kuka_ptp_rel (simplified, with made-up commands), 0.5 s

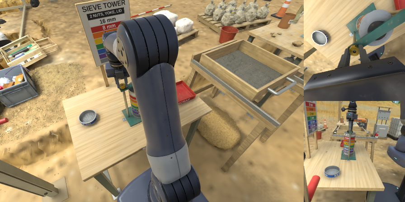R joints 7 32 76 0 71 15, 539 -56 277, 0 0 -100, -37 -93 0, 27. Torso joints 516. Base. Camera 7 112 779, 55 -35 -76, -54 -84 0

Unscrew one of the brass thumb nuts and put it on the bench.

PTP_REL {A1 -0.02, A2 0.08, A3 -0.16, A4 0.18, A5 0.19, A6 -59.17}
GRIP(0.0)
